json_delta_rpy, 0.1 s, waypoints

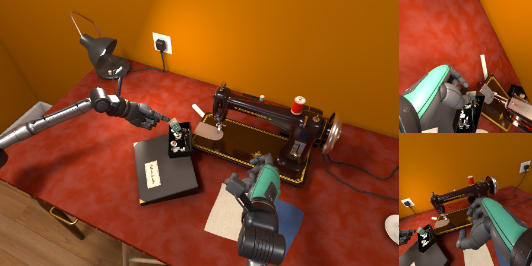R 618 -389 219, 46 66 -60, 87 -48 14, 25, tips 17 19 106, 17 74 107, 6 44 74, -10 40 66, -21 39 60. L 781 -79 82, 21 -94 -28, -53 -35 77, 8, tips 15 -30 124, 16 -63 125, 6 -44 74, -10 -40 66, -21 -39 60. Camera 266 -450 779, 57 27 -78, 42 -91 -1

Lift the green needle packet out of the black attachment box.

{"right": {"position": {"x": -1.4, "y": 0.1, "z": 0.6}, "thumb": {"thumb_x": 0.0, "thumb_y": -0.2, "thumb_z": 0.0}, "index": {"index_x": -0.1, "index_y": 0.4, "index_z": -0.2}, "middle": {"middle_x": 0.8, "middle_y": 0.0, "middle_z": -0.2}, "ring": {"ring_x": 0.0, "ring_y": 0.1, "ring_z": 0.0}, "little": {"little_x": -0.1, "little_y": -0.5, "little_z": 0.3}}, "left": {"position": {"x": 3.2, "y": -17.0, "z": -3.3}, "rotation": {"roll": 0.4, "pitch": -0.2, "yaw": -0.3}, "thumb": {"thumb_x": 0.5, "thumb_y": -0.3, "thumb_z": 0.2}, "index": {"index_x": -0.9, "index_y": -1.2, "index_z": -0.1}, "middle": {"middle_x": -0.2, "middle_y": 0.0, "middle_z": -0.2}, "ring": {"ring_x": -0.1, "ring_y": -0.4, "ring_z": 0.2}, "little": {"little_x": -0.4, "little_y": 0.0, "little_z": 0.1}}}
